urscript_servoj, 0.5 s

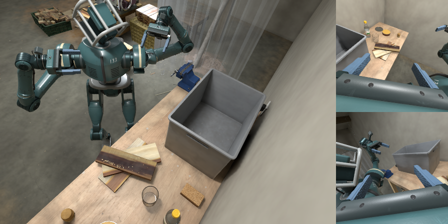R joints 66 31 -7 121 -59 73 5, 298 -82 1316, -10 99 -7, 99 9 -13, 110. L joints 61 107 23 124 -45 87 23, 210 274 1334, 78 -37 -50, -46 -89 -6, 110. Torso joints 363. Camera 1075 150 1926, -59 18 -78, 15 98 12
servoj([1.1503, 0.5480, -0.1290, 2.1064, -1.0287, 1.2738, 0.0851]) # right
rq_move(0) # right
servoj([1.0604, 1.8629, 0.3927, 2.1583, -0.7802, 1.5134, 0.4045]) # left
rq_move(0) # left
set_torso([0.363])

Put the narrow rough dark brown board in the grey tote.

servoj([1.1740, 0.5506, -0.1840, 2.0749, -1.0552, 1.2996, 0.0812]) # right
servoj([1.0680, 1.8533, 0.3879, 2.1644, -0.7853, 1.5173, 0.4095]) # left
